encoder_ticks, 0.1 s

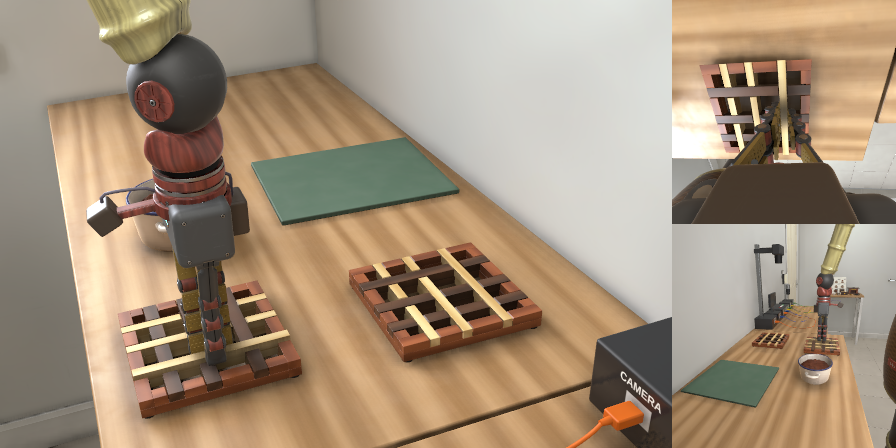R joints 44 21 44 95 8 22 -39, 379 -322 43, 1 6 -100, -22 -97 -6, 10. Torso joints 362. Base. Camera 146 -952 524, 46 75 -47, 84 -55 -5
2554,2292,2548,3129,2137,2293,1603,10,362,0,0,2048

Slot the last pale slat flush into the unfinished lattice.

2554,2292,2549,3129,2138,2292,1602,20,362,0,0,2048
